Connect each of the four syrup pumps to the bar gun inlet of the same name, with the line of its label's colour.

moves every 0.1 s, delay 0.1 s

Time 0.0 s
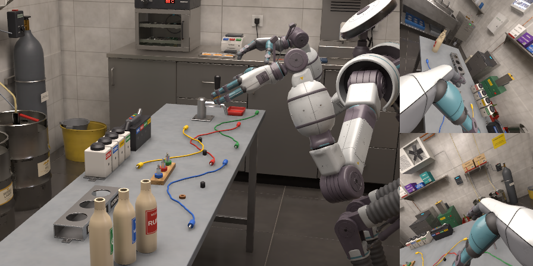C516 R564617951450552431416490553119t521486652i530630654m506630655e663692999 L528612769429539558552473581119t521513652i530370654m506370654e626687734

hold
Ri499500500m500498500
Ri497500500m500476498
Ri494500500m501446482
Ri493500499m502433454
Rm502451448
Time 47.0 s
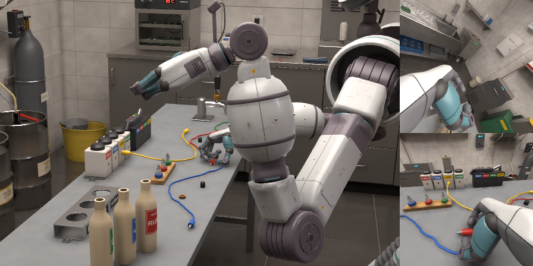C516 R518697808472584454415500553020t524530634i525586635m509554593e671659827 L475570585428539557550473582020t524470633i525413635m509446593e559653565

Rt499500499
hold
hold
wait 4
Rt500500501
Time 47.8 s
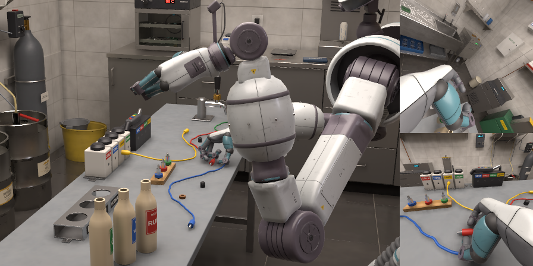C516 R518697808472584454415500552020t524530634i525586635m509554593e671659827 L475570585428539557550473582020t524470633i525413635m509446593e559653565

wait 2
Ri500498500
Ri500495500
hold
Ri500495500
Ri500495500
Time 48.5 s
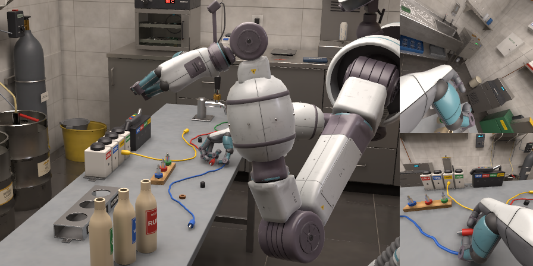C516 R518697808472584454415500552018t524530634i526582635m509554593e671659827 L475570585428539557550473582020t524470633i525413635m509446593e559653565

Rt500503499i500498499
Rt501511497i501492497m500500497
Rt502519494i503486493m500499496
R500500500t502522491i503481490
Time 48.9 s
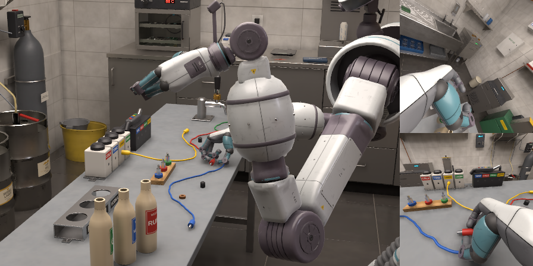C516 R518697808472584454415500552009t525536632i527575634m509554591e671659827 L475570585428539557550473582020t524470633i525413635m509446593e559653565

Rt502518493i503485493m500500496
Rt501514494i502488495m500500496
Rt501513494i502489496m500500496
Rt501512494i502490497m500500496
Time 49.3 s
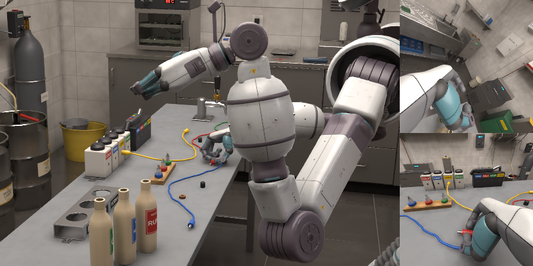C516 R518696808471584454415500552003t525539633i527572633m509554586e671659827 L475570585428539557550473582020t524470633i525413635m509446593e559653565

Rt500509496i501493498m500500496
Rt500506497i500496499m500500496
Rt500504498i500497500m500500496
Rt500503498i500498500m500501497
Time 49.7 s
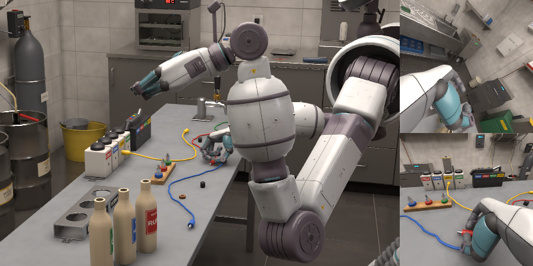C516 R518696808471584454415500552003t524539633i527572634m509554581e671659827 L475570585428539557550473582020t524470633i525413635m509446593e559653565

R500504500t500502499i500499501m500502499
R500506500t500501499m500501502
R500506500t500502500m500500504
R500506500m500499505
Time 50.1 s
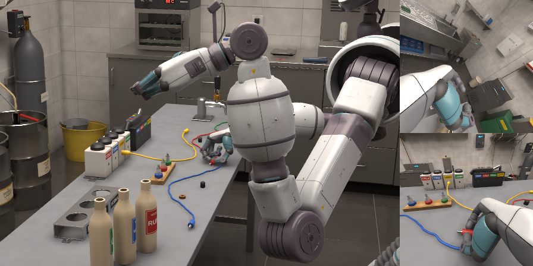C516 R518697808471584454415500553004t525540633i527572635m509555581e671659827 L475570585428539557550473582020t524470633i525413635m509446593e559653565

Rm500499505
Rm500500504
Rt498501500m500500503
Rm500500503
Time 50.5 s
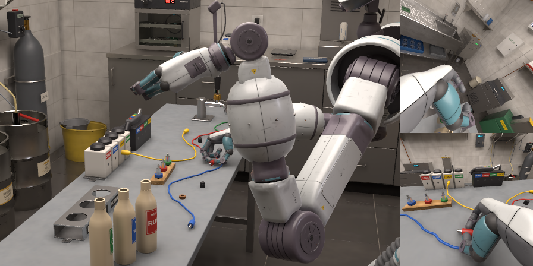C516 R518697808472584454415500553003t526540633i527572635m509554586e671659827 L475570584428539557550473582020t524470633i525413635m509446593e559653565

Rt498503499i500498499
R500503500499499501500t499509497i501492497m500500501
R500502500498499502500t501517493i503485492m500500497
Rt501522489i504480488m500500496
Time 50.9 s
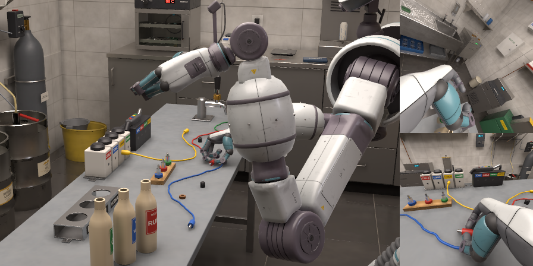C516 R518697808471583453415500552002t526540633i527572635m509554588e671659827 L475570584428539557550473582020t524470633i525413635m509446593e559653565

R500502500499500501500t501523489i504479488m500500496
R499502500m500500496
Rm500500496
Rt501523488i503478486m500500496
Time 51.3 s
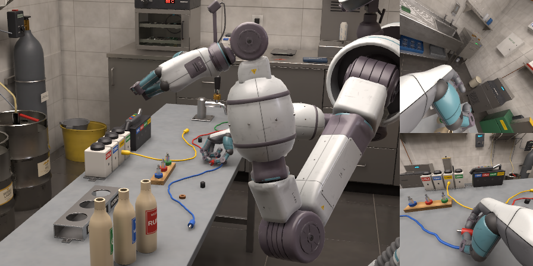C516 R518697808471583452415501552002t526541634i528572636m509554582e671659827 L475570584428539557550473582020t524470633i525413635m509446593e559653565

hold
R499498500m500501498
R500493500e500495504
R499485500
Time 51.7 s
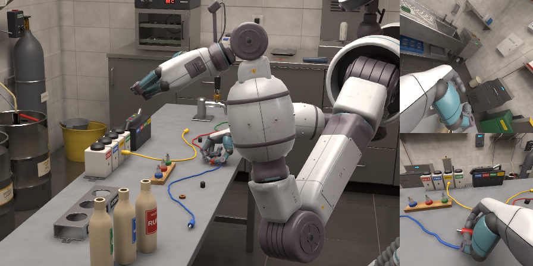C516 R518696808471583452415500552002t525541634i529572637m509555579e671658828 L475570585428539557550473582020t524470633i525413635m509446593e559653565

R500479500t502520490i502480488m500501499
R500476500t502516493i502484491m500501497
R500476500t501511495i501488493
R500484500t501513494i499486492m500500499
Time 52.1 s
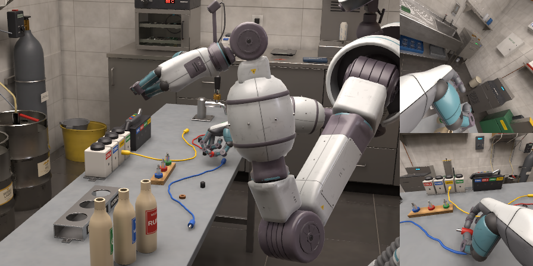C516 R518686808470583452415500552002t524542634i533572637m509556577e671655830 L475570585428539557550473582020t524470633i525413635m509446593e559653565

Rt502516492i497484490m500500501
Rt504518491i502482489
Rt504520489i504480487
Rt504522488i505478486m500500501
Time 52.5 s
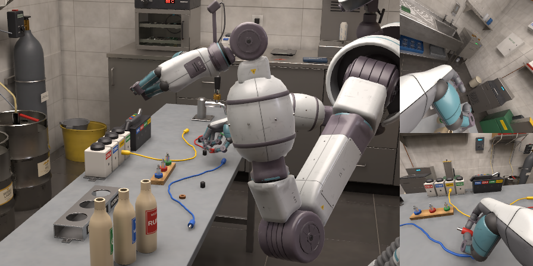C516 R518685808471583452415500552002t524542634i527572637m509556578e671655830 L475570585428539557550473582020t524470633i525413635m509446593e559653565

Rt504523487i505477485
hold
hold
hold
hold
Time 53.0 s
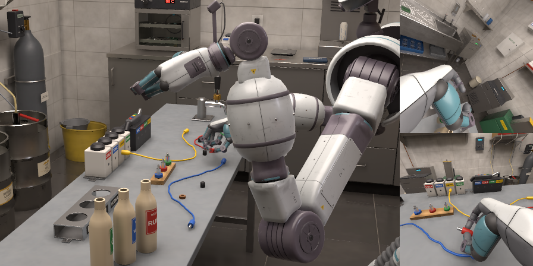C516 R518685808471583452415500552002t524542634i527572637m509556578e671655830 L475570585428539557550473582020t524470633i525413635m509446593e559653565

hold
R497502501503497499500
R493504502506493498500
R490505503508490498500
R489506503510488497500
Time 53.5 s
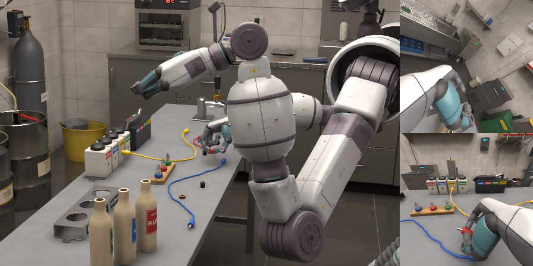C516 R516687808476586456410498544002t524542634i527572637m509556578e666653832 L475570585428539557550473582020t524470633i525413635m509446593e559653565

R489506503511487497500
R490507503510488497500t503521488i504479486
R492507502508490498500t503519490i504481488
R494506501507492499500t502515492i503484491m500500498
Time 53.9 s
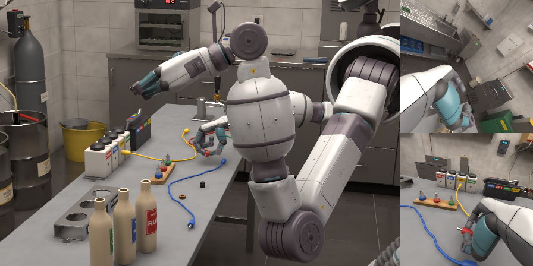C516 R512690810487593465404497528002t524542634i527572637m509556578e658651834 L475570585428539557550473582020t524470633i525413635m509446593e559653565

R497509501504495499500t501511494i502488493
R498512500m500500499
R499514500m500500501
R499513500
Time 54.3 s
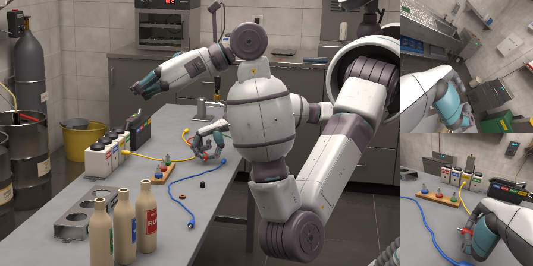C516 R511695810489594468403497523002t523541634i527572637m509556577e656652833 L475570585428539557550473582020t524470633i525413635m509446593e559653565

R500508500
hold
hold
hold
Rt501506498i501494497
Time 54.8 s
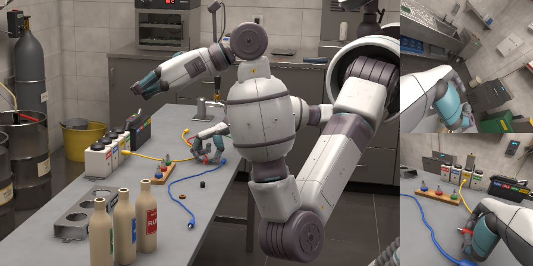C516 R511697810489594468403497523002t523541634i527572637m509556578e656652832 L475570585428539557550473582020t524470633i525413635m509446593e559653565

Rt501500500i500499500
Rt500499500i500501500
hold
Rt500499500i500501500
Rt500498500i500501500
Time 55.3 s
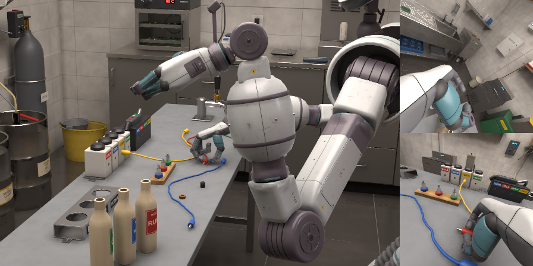C516 R511697810489594468403496523004t523540634i527573637m509556578e656652832 L475570585428539557550473582020t524470633i525413635m509446593e559653565

Rt500494499i499506499m500500501
Rt500491499i498511498m500499506
Ri499510499m500497509
Rt501498500i500505499m500498509
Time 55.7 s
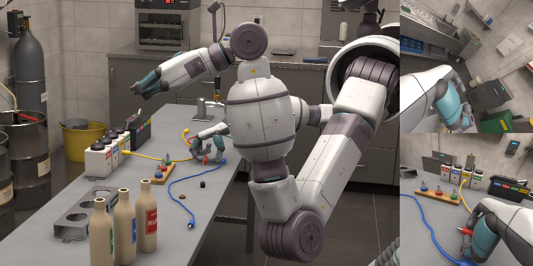C516 R511697810489594468403497523016t523532633i526583636m509555583e656652832 L475570585428539557550473582020t524470633i525413635m509446593e559653565

Rm500500508
Ri500499500m500501506
Rt500501500
hold
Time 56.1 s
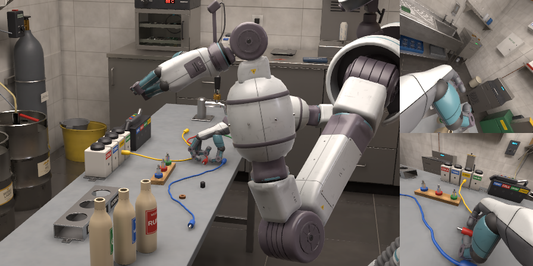C516 R511697810489594468403497523016t524533633i526583635m509555592e656652832 L475570585428539557550473582020t524470633i525413635m509446593e559653565

R500500500499500500500m500500501
R500499501497500500500
R500499502494500501500
R501501503490500501500
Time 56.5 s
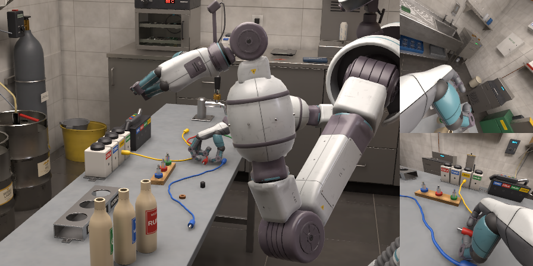C516 R511696810489592464403497523015t524533633i526583636m509554593e657652833 L475570585428539557550473582020t524470633i525413635m509446593e559653565

R501504502487500501500
R501504502487500501500
R501504501491500501500
R501505501495500501500
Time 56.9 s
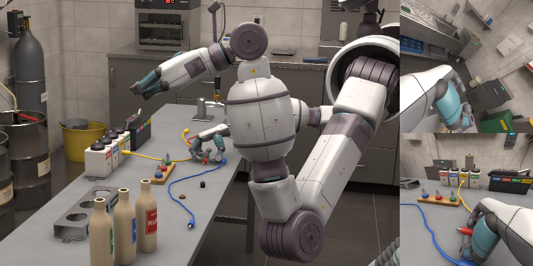C516 R511697811488585449403500524015t524533633i526583636m509554593e658654832 L475570585428539557550473582020t524470633i525413635m509446593e559653565

R500505500
R500503500499500500500
hold
hold
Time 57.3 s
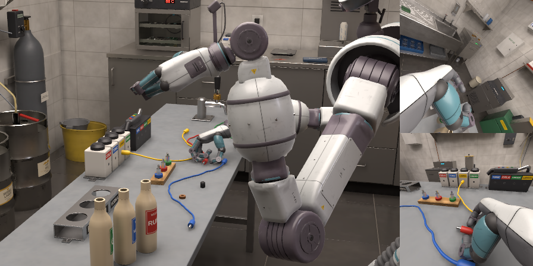C516 R511698810487584447403500523015t525534633i526583635m509554593e658654831 L475570584428539557550473582020t524470633i525413635m509446593e559653565

Rt499500501
Rt499501501i500498500
R500502500499500500500t500504501i501495500
R500502500498500501500
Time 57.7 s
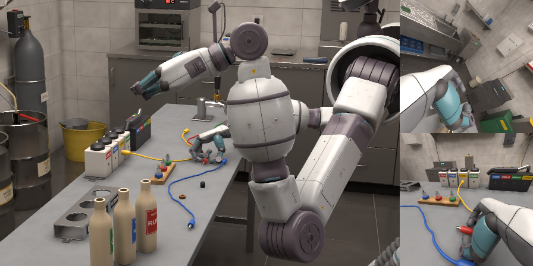C516 R511698811487583446403500523013t525534633i526581635m509554593e658654831 L475570585428539557550473582020t524470633i525413635m509446593e559653565

Rt499504500i500495500
Ri500495500
Rt499502500i501495500
Rt499502500i501495500
